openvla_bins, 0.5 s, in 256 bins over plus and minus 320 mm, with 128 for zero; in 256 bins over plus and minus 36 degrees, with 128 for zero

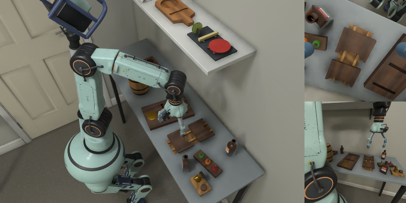R 106 90 1124, 7 63 77, -34 -71 61, 116, tips 0 -67 147, 57 33 147, -57 33 147. Base. Camera 1176, -7 -63 -77

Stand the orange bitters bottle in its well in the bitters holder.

165 148 133 128 119 117 146 128 133 128 122 124 128 134 124 128 128 128 128
